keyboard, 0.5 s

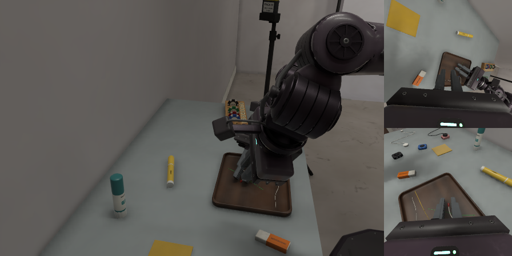R 121 440 631, -48 65 -59, -78 0 63, 14. L 102 319 480, -18 81 55, 2 -56 83, 13. Camera 462, 0 44 90, 100 0 0

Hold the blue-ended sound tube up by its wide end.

R> f2
